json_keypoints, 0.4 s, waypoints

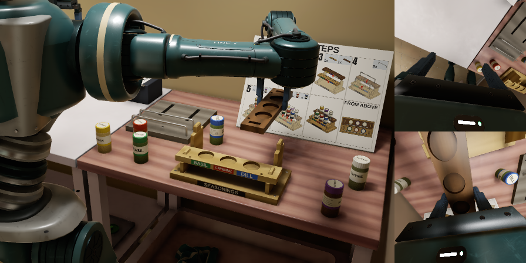R 378 -516 993, 0 0 -100, 28 96 0, 57. L 484 111 1119, 0 0 -100, 0 -100 0, 110. Base. Camera -719 -487 1446, 88 14 -45, 16 -99 2
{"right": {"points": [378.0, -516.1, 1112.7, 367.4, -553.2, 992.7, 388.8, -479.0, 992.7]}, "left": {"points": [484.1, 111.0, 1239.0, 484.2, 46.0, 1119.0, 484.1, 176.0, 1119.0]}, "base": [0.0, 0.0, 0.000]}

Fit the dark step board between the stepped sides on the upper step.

{"right": {"points": [357.3, -456.6, 1121.4, 366.6, -488.9, 1001.3, 347.2, -423.9, 1001.5]}, "left": {"points": [483.9, 111.1, 1239.1, 484.0, 46.1, 1119.1, 483.9, 176.1, 1119.1]}, "base": [-0.2, 0.0, 0.000]}
